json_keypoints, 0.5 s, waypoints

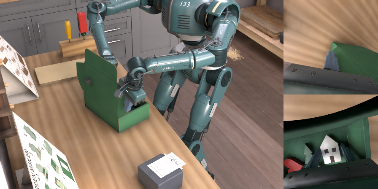R 523 -45 816, 18 -1 -98, -5 -100 0, 62. L 589 198 958, 2 -27 -96, -6 -96 27, 0. Base. Camera 1399 1190 1877, -55 -62 -56, -73 68 -2
{"right": {"points": [502.0, -43.9, 934.4, 525.0, -4.2, 816.2, 521.0, -85.7, 816.2]}, "left": {"points": [586.0, 230.7, 1073.4, 588.3, 188.1, 960.8, 589.5, 207.3, 955.4]}, "base": [0.0, 0.0, 0.000]}

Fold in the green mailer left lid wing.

{"right": {"points": [502.3, -44.6, 922.6, 525.0, -5.0, 804.3, 520.9, -86.6, 804.4]}, "left": {"points": [506.2, 187.7, 1065.9, 539.9, 143.1, 959.3, 541.9, 162.4, 953.7]}, "base": [0.1, 0.2, 0.000]}
